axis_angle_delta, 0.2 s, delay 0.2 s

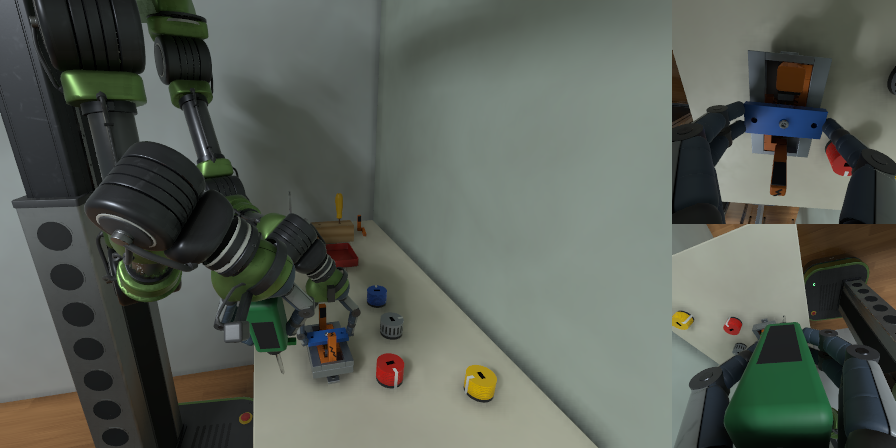R 324 -436 255, 8 37 -93, -100 9 -5, 36, tips 0 -27 145, 12 26 146, -12 26 146. L 421 -215 70, -2 -1 -100, 100 9 -2, 83, tips 0 51 145, 12 -49 146, -12 -49 147. Base. Camera 365 -823 538, 12 93 -34, 99 -12 0

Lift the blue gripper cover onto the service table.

right position: 0.0 0.0 0.1; gripper: 2.1; thumb: 0.0 2.8 -1.1; index: 0.0 -2.5 -0.9; middle: 0.0 -2.4 -0.8
left position: 2.8 2.6 7.1; rotation: 0.44 0.79 0.44 5.6; gripper: 6.8; thumb: 0.0 -1.5 0.0; index: 0.0 1.4 0.0; middle: 0.0 1.3 0.0
base: 0.0 0.0 0.0
